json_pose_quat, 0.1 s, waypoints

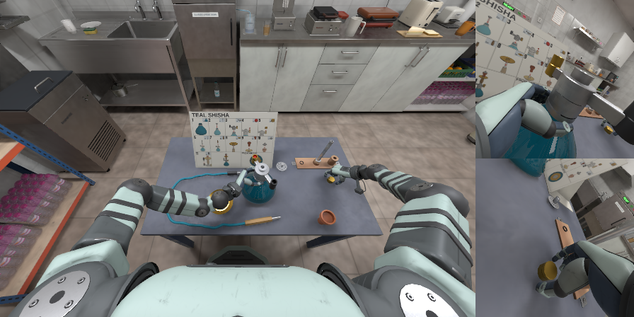R 504 -475 737, 0 0 -100, 73 69 0, 31, tips 12 9 104, 13 69 105, 6 36 63, -8 34 55. L 456 -97 847, 9 -97 -22, -100 -10 0, 50, tips 13 -11 105, 17 -71 105, 3 -77 106, -11 -87 102. Base. Head 0 55. Camera 128 -2 1459, 57 0 -82, 0 -100 0
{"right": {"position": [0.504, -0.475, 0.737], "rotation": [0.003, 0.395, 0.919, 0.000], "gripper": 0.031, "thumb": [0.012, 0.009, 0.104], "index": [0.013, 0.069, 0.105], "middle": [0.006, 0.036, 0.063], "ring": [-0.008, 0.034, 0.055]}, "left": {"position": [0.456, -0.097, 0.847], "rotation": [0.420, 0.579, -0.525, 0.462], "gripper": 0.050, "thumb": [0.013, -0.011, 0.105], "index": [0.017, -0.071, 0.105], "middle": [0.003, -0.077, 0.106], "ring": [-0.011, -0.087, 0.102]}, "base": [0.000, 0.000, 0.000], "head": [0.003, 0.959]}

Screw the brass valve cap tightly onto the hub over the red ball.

{"right": {"position": [0.504, -0.475, 0.738], "rotation": [0.001, 0.391, 0.920, 0.000], "gripper": 0.030, "thumb": [0.012, 0.010, 0.104], "index": [0.013, 0.068, 0.105]}, "left": {"position": [0.452, -0.097, 0.846], "rotation": [0.419, 0.574, -0.533, 0.459], "gripper": 0.036, "thumb": [0.009, -0.037, 0.099], "index": [0.018, -0.055, 0.103], "middle": [0.004, -0.066, 0.104], "ring": [-0.011, -0.082, 0.103]}}
